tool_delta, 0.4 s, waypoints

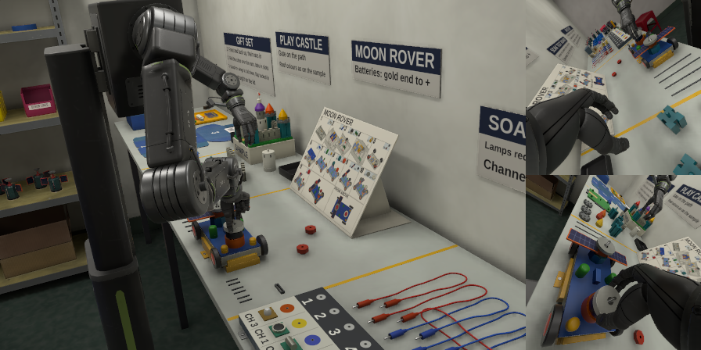R -127 546 1137, 0 100 0, 13 0 99, 45, tips 13 10 105, 20 68 105, 5 68 105, -9 35 47, -18 35 42. L -107 470 1607, 0 100 0, -53 0 85, 42, tips 12 -12 105, 20 -66 105, 5 -66 105, -9 -34 55, -18 -33 50. Base. Camera 1451, -3 35 94, 100 9 0

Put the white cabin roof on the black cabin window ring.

R500500504500500499486t500504500i500498500m500498500r500500500l500500500 L500500500500500500501t500500500i500500500m500500500r500500500l501499499 B500499500
